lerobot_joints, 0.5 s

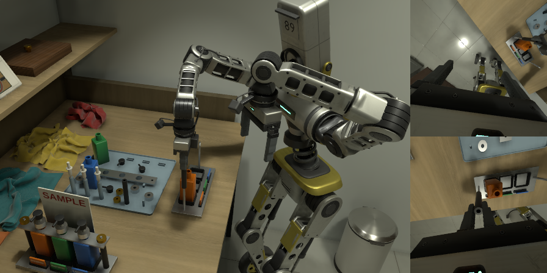R joints 112 11 -110 81 -66 79 95, 470 -15 225, 0 0 -100, -52 -85 0, 17. L joints 154 44 -123 95 -46 103 -136, 370 235 443, 0 0 -100, 0 -100 0, 110. Torso joints 440. Base. Camera 820 892 977, -35 -76 -55, -92 40 4
{"right_j1.pos": 112.0, "right_j2.pos": 11.2, "right_j3.pos": -109.8, "right_j4.pos": 80.7, "right_j5.pos": -65.8, "right_j6.pos": 79.4, "right_j7.pos": 94.7, "right_grip.pos": 15, "left_j1.pos": 154.2, "left_j2.pos": 43.7, "left_j3.pos": -122.6, "left_j4.pos": 95.3, "left_j5.pos": -46.2, "left_j6.pos": 103.1, "left_j7.pos": -136.5, "left_grip.pos": 100, "t1.pos": 439.5, "forward.pos": 0.0, "left.pos": 0.0, "turn_left.pos": 0.0}

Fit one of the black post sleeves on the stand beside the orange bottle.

{"right_j1.pos": 104.7, "right_j2.pos": 10.4, "right_j3.pos": -114.1, "right_j4.pos": 81.8, "right_j5.pos": -71.6, "right_j6.pos": 71.7, "right_j7.pos": 96.7, "right_grip.pos": 11, "left_j1.pos": 154.2, "left_j2.pos": 43.7, "left_j3.pos": -122.6, "left_j4.pos": 95.3, "left_j5.pos": -46.2, "left_j6.pos": 103.1, "left_j7.pos": -136.5, "left_grip.pos": 100, "t1.pos": 439.5, "forward.pos": 0.0, "left.pos": 0.0, "turn_left.pos": 0.0}
